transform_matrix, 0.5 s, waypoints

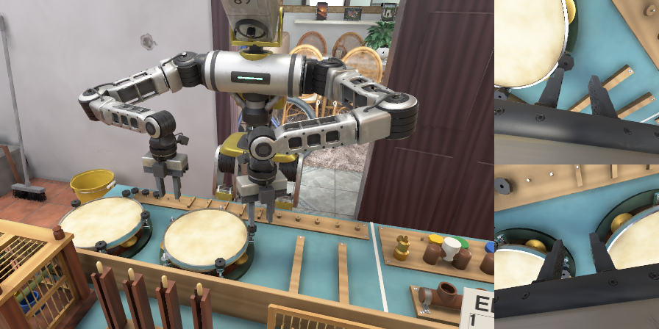R 346 -176 902, 1 0 -100, -3 100 0, 36. L 401 99 908, 0 0 -100, -53 85 0, 37. Base. Camera 998 214 1398, -85 -21 -48, -25 97 0
right matrix: -1.000 -0.026 0.006 0.346 -0.026 1.000 0.002 -0.176 -0.006 0.001 -1.000 0.902; gripper: 0.036
left matrix: -0.850 -0.527 -0.004 0.401 -0.527 0.850 0.000 0.099 0.003 0.002 -1.000 0.908; gripper: 0.037
base: 0.000 0.000 0.000

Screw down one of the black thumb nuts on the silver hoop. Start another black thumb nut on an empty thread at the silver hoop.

right matrix: -0.635 -0.772 -0.002 0.270 -0.772 0.635 0.003 -0.262 -0.001 0.003 -1.000 0.892
left matrix: -0.622 -0.783 -0.003 0.402 -0.783 0.622 0.003 0.079 0.000 0.004 -1.000 0.903
